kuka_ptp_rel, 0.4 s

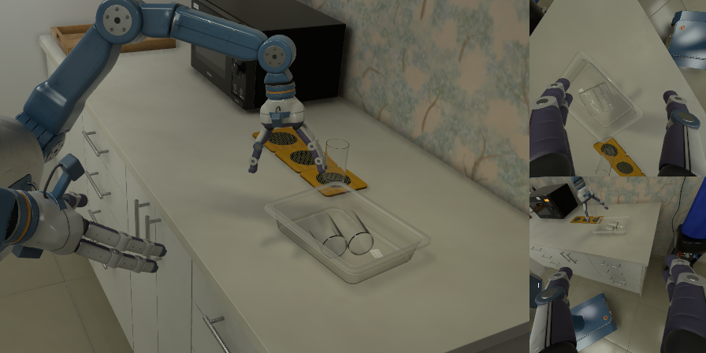R joints 172 33 81 27 -77 15, 549 -254 420, 28 82 -50, 91 -40 -13, 126, tips 0 -75 146, 12 74 147, -12 74 147. L joints 152 16 72 -6 -68 -3, 631 325 253, 20 -12 -97, -98 -9 -19, 126, tips 0 75 145, 12 -74 147, -12 -74 147. Torso joints 799. Camera 924 -896 892, -24 85 -47, 95 30 6

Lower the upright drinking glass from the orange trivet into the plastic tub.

L: PTP_REL {A1 -10.97, A2 1.79, A3 -5.54, A4 -4.06, A5 6.65, A6 -21.11}
